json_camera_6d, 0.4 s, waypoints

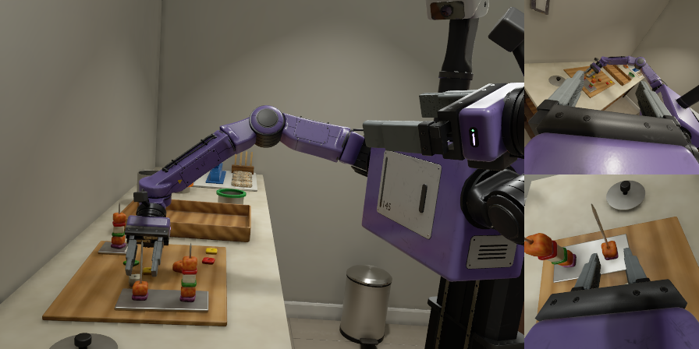R -262 205 1009, 0 78 -63, -99 -7 -9, 43. L 161 -63 524, -60 -11 79, 76 -37 53, 94. Base. Camera 481, 8 -98 -19
{"right": {"position": [-0.262, 0.205, 1.009], "rotation": [0.116, -0.624, -0.773, -0.993, -0.069, -0.093], "gripper": 0.043}, "left": {"position": [0.161, -0.063, 0.524], "rotation": [-0.240, -0.921, -0.307, 0.764, -0.374, 0.526], "gripper": 0.094}, "base": [0.000, 0.000, 0.000]}

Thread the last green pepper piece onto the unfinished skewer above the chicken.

{"right": {"position": [-0.321, 0.172, 1.146], "rotation": [-0.205, -0.669, -0.715, -0.904, -0.150, 0.400], "gripper": 0.043}, "left": {"position": [0.161, -0.063, 0.524], "rotation": [-0.240, -0.921, -0.306, 0.764, -0.374, 0.526], "gripper": 0.094}, "base": [0.000, 0.000, 0.000]}
